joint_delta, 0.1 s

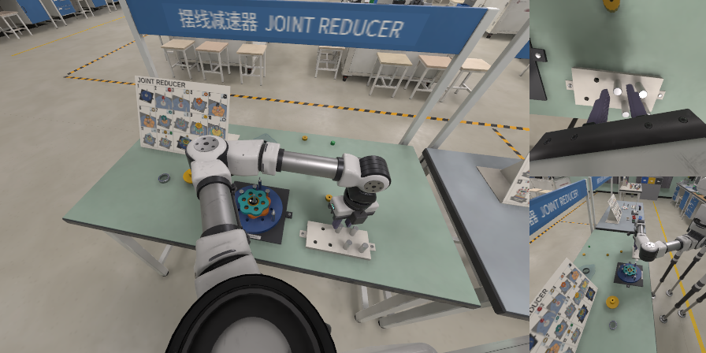R joints -16 88 93 125 93 89 70, 507 -287 865, 0 0 -100, 0 -100 0, 31. Torso joints 630. Base. Head -9 49. Camera 247 -12 1419, 65 -10 -75, -15 -99 0

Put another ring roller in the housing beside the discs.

R500496508499508495500500
